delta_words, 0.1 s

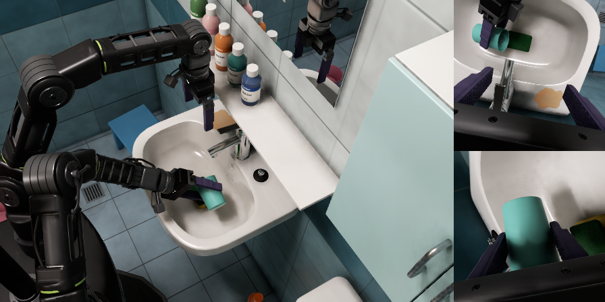R -34 1193 694, 81 57 13, -58 82 -1, 64. L -68 961 818, 0 100 0, -48 0 87, 110. Camera 2028, 1 81 58, 100 -1 0

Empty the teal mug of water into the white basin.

R right 3 down 1 away 5 tipnear 6 ccw 5 tipright 1 close 10 L right 0 tipaway 0
